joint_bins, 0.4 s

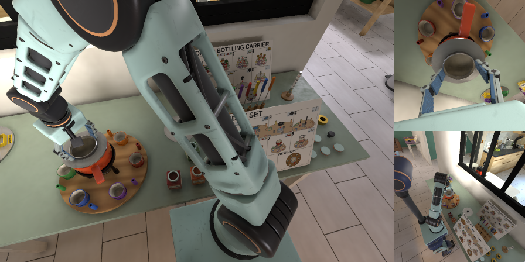R joints -37 31 17 103 -17 34 17, 383 427 211, 16 18 -97, -73 68 1, 89. Torso joints 406. Base. Camera -10 119 751, 55 -13 -83, -23 -97 0

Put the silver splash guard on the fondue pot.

127 130 127 129 127 125 130 147 128 128 128 128
